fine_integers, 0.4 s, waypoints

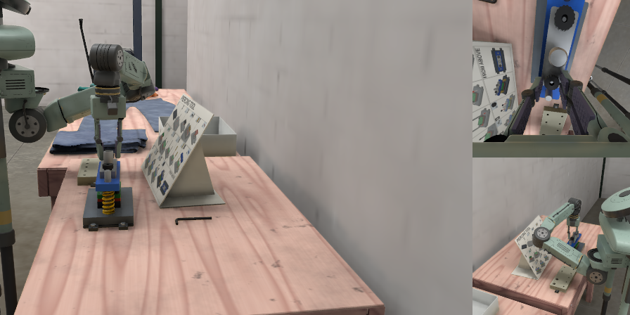R 324 -415 150, 0 0 -100, -97 24 0, 31. Base. Camera -191 -1710 497, 56 79 -25, 82 -58 4
32370,-41514,15012,19365,-24727,-23,3108,0,0,0

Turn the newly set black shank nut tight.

32173,-41466,15067,28065,-14113,-5,3110,-7,-18,0
